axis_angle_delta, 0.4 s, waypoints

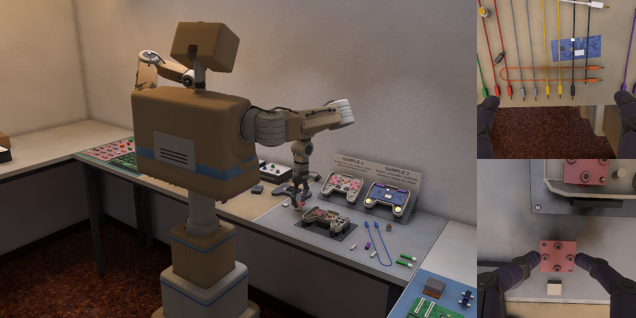R 365 -204 41, 0 0 -100, -100 2 0, 37, tips 0 -26 146, 0 28 147. L 316 316 201, 0 0 -100, 0 -100 0, 126, tips 0 75 146, 0 -74 147. Base. Camera -980 -937 793, 74 58 -35, 61 -79 0

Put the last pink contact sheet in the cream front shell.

right position: -1.2 -9.0 2.9; rotation: -0.06 0.95 0.29 0.1; gripper: 3.4; thumb: 0.0 0.1 0.0; index: 0.0 -0.2 0.0
left position: 0.0 -0.1 0.0
base: 0.0 0.0 0.0
